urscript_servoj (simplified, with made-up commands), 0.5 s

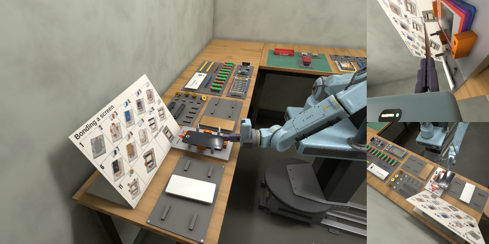R joints -86 56 -47 113 -136 51 82, 540 379 77, 100 4 -7, -7 2 -100, 1. Torso joints 426. Base. Camera 582 1012 619, 15 -79 -60, -99 -17 -3
servoj([-1.4939, 0.9782, -0.8258, 1.9761, -2.3718, 0.8899, 1.4393])
rq_move(252)
set_torso([0.426])
set_base([0.000, 0.000, 0.0000])

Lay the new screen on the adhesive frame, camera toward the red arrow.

servoj([-1.4380, 0.9659, -0.8146, 2.1408, -2.6017, 0.9980, 1.6290])
rq_move(255)
set_base([0.000, 0.000, -0.0002])
